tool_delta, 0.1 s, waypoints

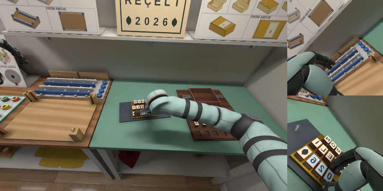R 35 473 365, 0 100 0, -14 0 99, 26, tips 13 19 104, 20 59 105, 5 58 104. L -353 181 273, 0 100 0, 13 0 -99, 81, tips 13 10 103, 18 -89 104, 3 -90 105. Base. Camera 509, 2 70 71, 100 -3 0

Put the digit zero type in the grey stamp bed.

R499500484500500501503t500499500i500500500m500503501 L500500500500500500500 B500501500
